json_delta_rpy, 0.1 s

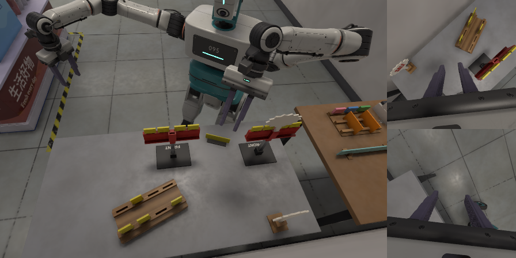R 481 -560 1013, -1 -6 -100, -100 -1 1, 70. L 489 200 1175, 42 0 -91, 0 -100 0, 35. Base. Camera 874 233 1676, -52 -21 -83, -45 89 6

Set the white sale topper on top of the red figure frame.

{"left": {"position": {"x": 0.4, "y": 4.6, "z": -2.0}, "rotation": {"roll": -1.1, "pitch": 0.1, "yaw": 1.5}}}
